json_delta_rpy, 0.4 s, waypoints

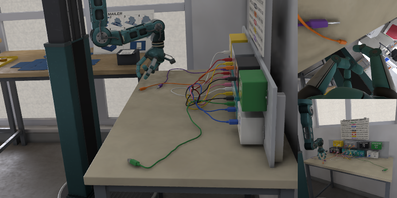R 237 52 60, -32 -56 -76, -38 -66 65, 37, tips 0 30 107, 22 13 152, -22 13 152. Base. Camera 868 -1564 554, -34 88 -33, 94 33 -7

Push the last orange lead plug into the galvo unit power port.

{"arm": {"position": {"x": -1.3, "y": -5.1, "z": -51.6}, "rotation": {"roll": -0.1, "pitch": -0.2, "yaw": -1.9}, "thumb": {"thumb_x": 0.0, "thumb_y": 0.1, "thumb_z": 0.0}, "index": {"index_x": -0.1, "index_y": 0.1, "index_z": 0.0}, "middle": {"middle_x": 0.1, "middle_y": 0.1, "middle_z": 0.0}}, "base": {"forward": 0.3, "left": 0.0, "turn_left": 0.0}}
